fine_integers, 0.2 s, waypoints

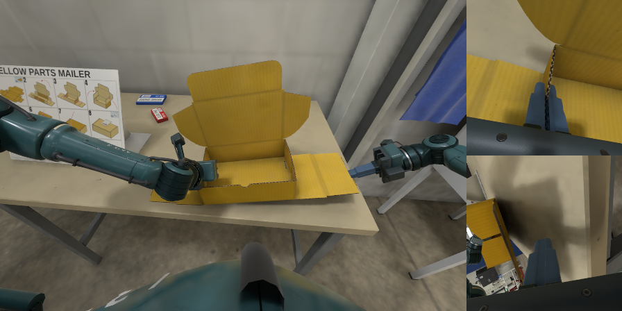R 503 -300 34, -5 85 -52, 5 -52 -85, 0. L 484 131 44, 78 -7 -63, 5 -98 17, 2. Base. Head 6 44. Camera 110 8 459, 72 7 -69, 10 -99 0
50304,-29954,3406,-21182,-799,226,0,48399,13072,4371,27142,1822,12918,206,0,0,0,1035,7677

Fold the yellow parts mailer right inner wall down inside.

50204,-27048,3307,-21189,-807,239,0,48305,13104,3390,27222,1850,12677,0,1,-3,1,1033,7676
